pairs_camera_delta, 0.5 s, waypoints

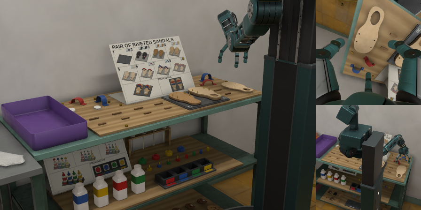R 398 -224 2148, 1 95 32, -88 16 -45, 125, tips 0 -71 153, 53 31 153, -70 40 152. Base. Camera 636, -1 -95 -32

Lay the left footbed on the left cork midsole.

position x=+0 y=+84 z=+28 thumb thumb_x=+0 thumb_y=-1 thumb_z=+0 index index_x=+0 index_y=+0 index_z=+0 middle middle_x=+0 middle_y=+0 middle_z=+0 | base forward=+0 left=+0 turn_left=+0.0
